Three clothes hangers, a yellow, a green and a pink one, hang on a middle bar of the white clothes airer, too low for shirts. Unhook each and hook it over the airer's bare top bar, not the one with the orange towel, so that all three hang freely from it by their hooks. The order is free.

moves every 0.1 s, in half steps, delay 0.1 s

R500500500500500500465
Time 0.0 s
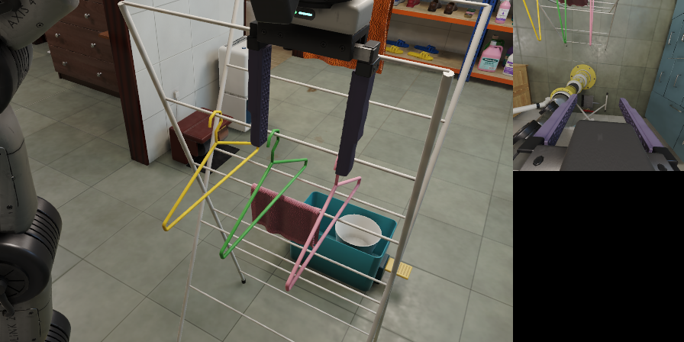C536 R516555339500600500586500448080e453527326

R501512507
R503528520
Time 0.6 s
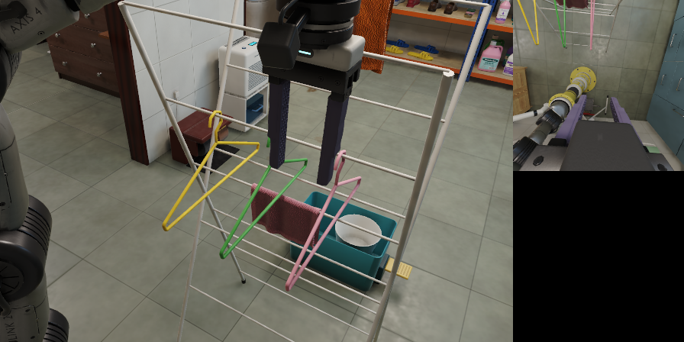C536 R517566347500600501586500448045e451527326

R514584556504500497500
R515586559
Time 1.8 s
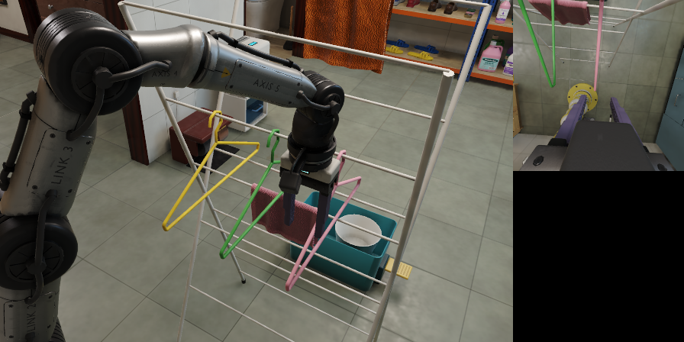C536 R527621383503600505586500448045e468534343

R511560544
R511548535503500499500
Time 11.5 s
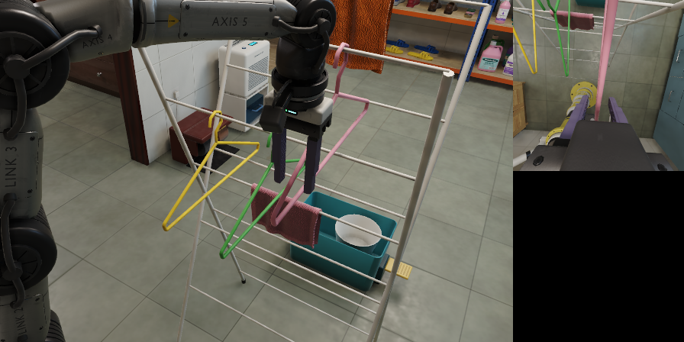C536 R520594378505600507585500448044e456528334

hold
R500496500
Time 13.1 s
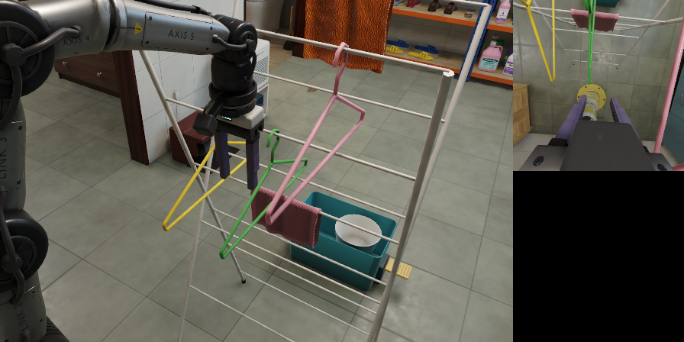C536 R499607397505600507585500448045e450528338

R497592550
R498590553
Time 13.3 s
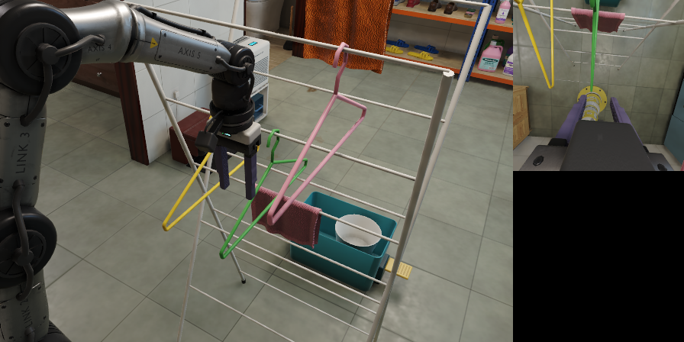C536 R498620404504600507585500448045e454530344

R501582552
R502568544
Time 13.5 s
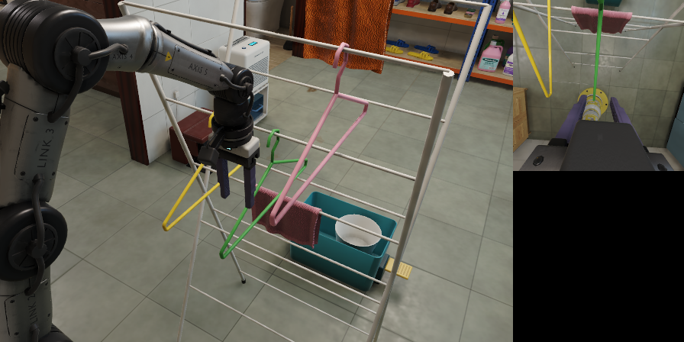C536 R498630409504600507585500448045e457533350

R501540525
hold
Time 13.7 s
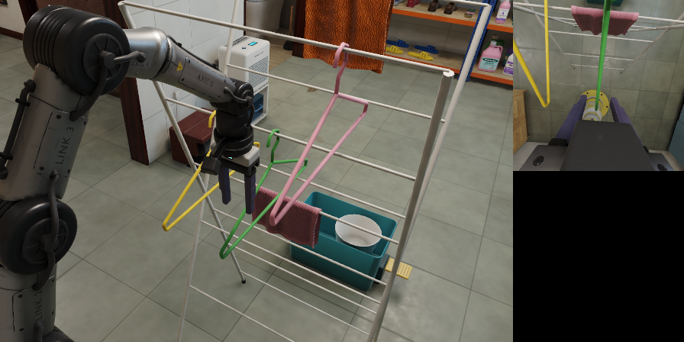C536 R498635413504600507585500448045e460536356

hold
R500500500
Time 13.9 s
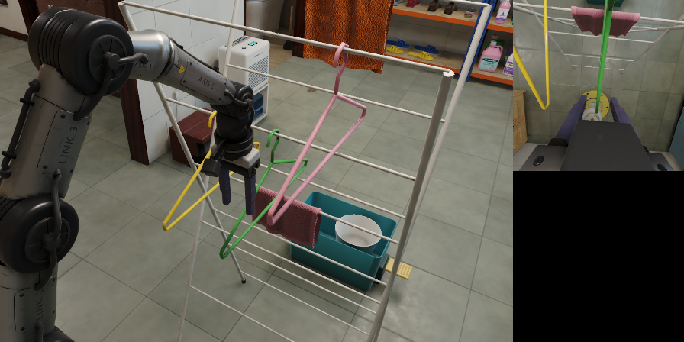C536 R498637414504600507585500448045e461537357

hold
hold
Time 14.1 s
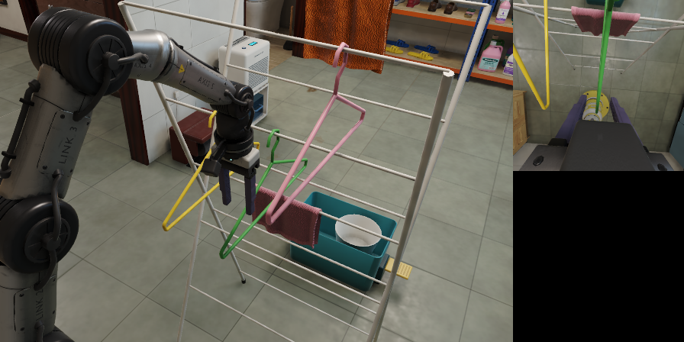C536 R498637414505600507585500448045e461537357

hold
hold
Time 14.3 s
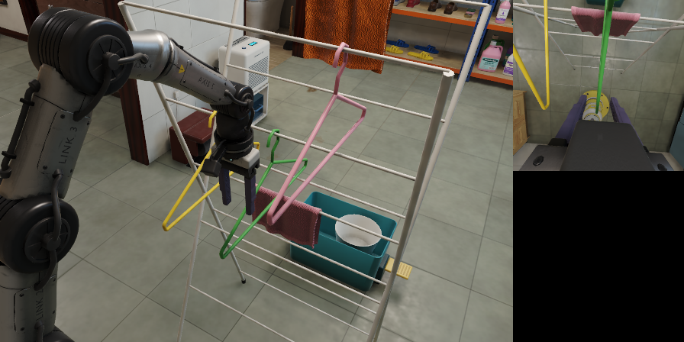C536 R498637414504600507585500448045e461537357

hold
hold
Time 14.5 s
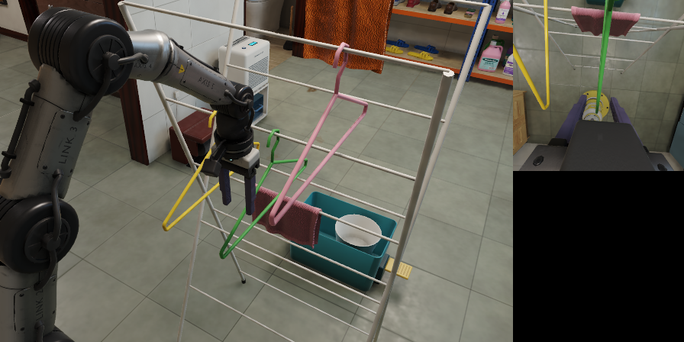C536 R498637414504600507585500448045e461537357

hold
R502530501
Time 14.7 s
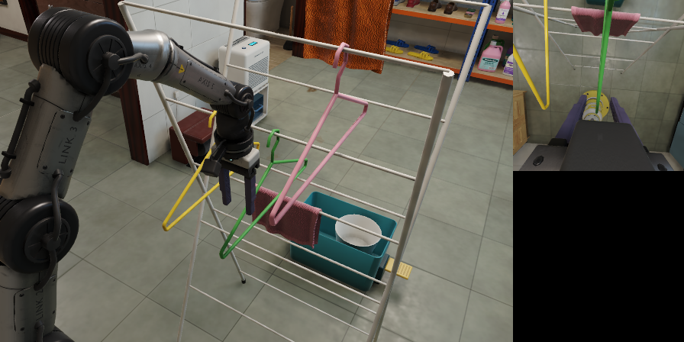C536 R498637414504600507585500448045e461537357

R503558504
R503562504
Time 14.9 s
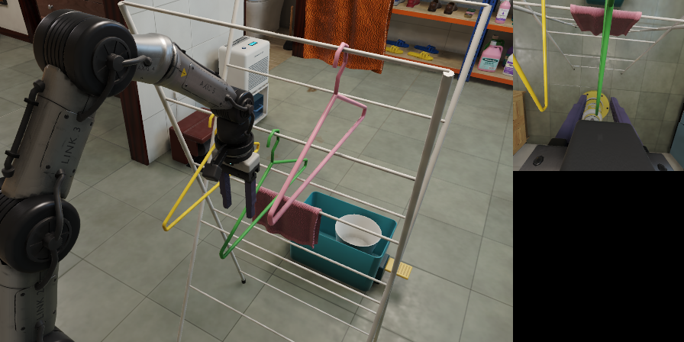C536 R499641414504600507585500448045e461538358

R503552504
R503542504
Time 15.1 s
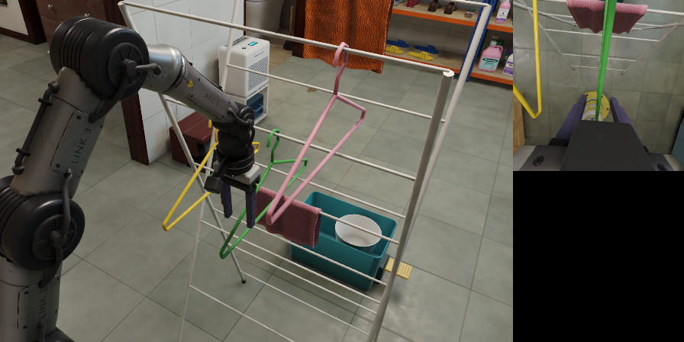C536 R499648415504600507585500448045e464540362

R501528503
R500514500
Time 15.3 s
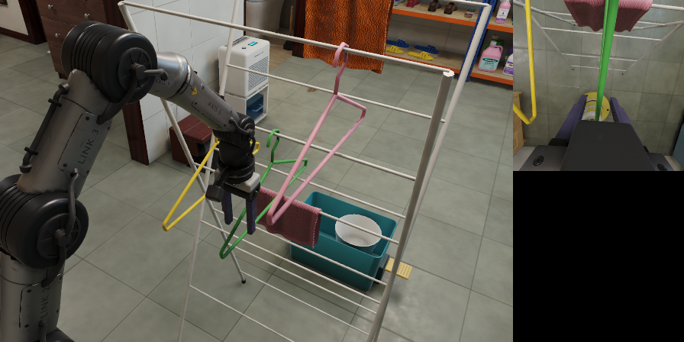C536 R499652415504600507585500448045e465542364

hold
R500500500
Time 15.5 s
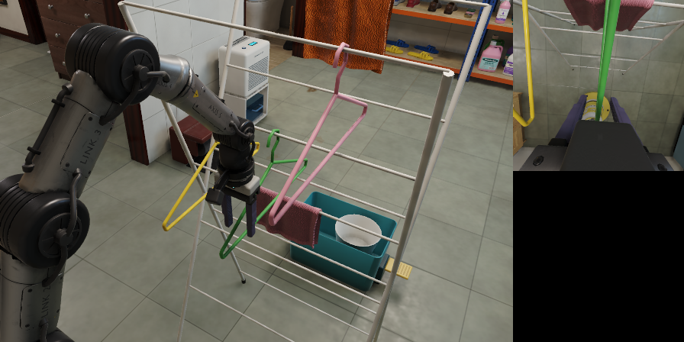C536 R499653415504600507585500448045e466543365

hold
R500500500500500500460
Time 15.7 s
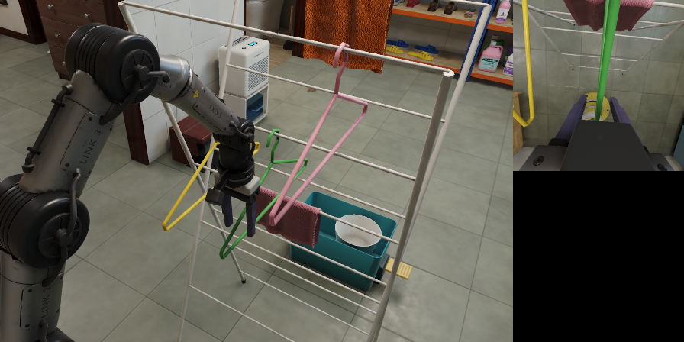C536 R499653415504600507585500448045e466543365

R500500500500500500460
R500500500500500500460
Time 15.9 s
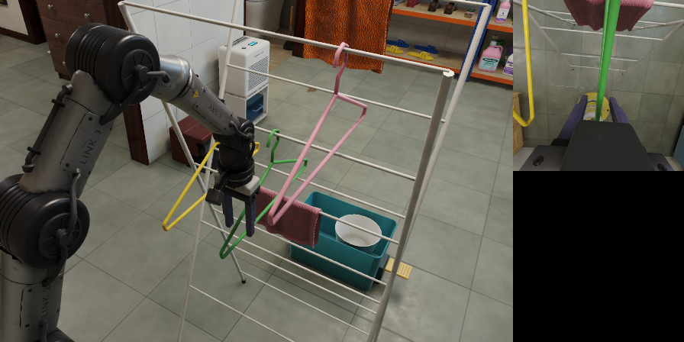C536 R499653415504600507585500448034e466543365

hold
hold
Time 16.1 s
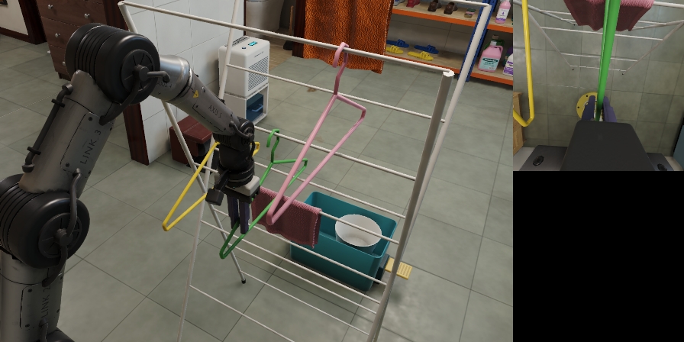C536 R499653415504600507585500448008e466543365

hold
R502498501
